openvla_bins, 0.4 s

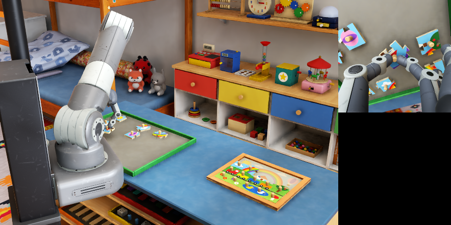R -285 54 1863, 1 92 39, -94 15 -32, 6, tips 0 -16 175, 30 100 174, 0 13 178, -30 99 175. Base. Camera 845, -2 -92 -39

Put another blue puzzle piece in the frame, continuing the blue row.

144 124 117 128 139 132 0 128 128 128 128 125 130 128 128 128 128 127 129 128 128 128
